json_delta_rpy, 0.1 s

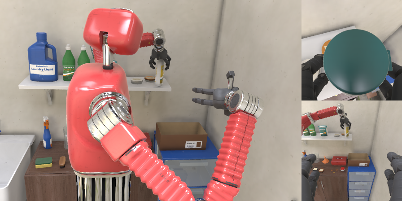R 394 -57 618, 0 98 -20, 100 1 4, 126, tips 18 -74 147, 18 74 147, -18 74 147, -18 -74 147. L 328 721 535, 19 56 -81, 95 -32 0, 61, tips 18 39 146, 18 -38 147, -18 -37 147, -18 38 147. Camera 17 -980 933, 15 93 -34, 99 -13 6

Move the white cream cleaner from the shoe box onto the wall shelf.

{"left": {"grip": 0.59}}
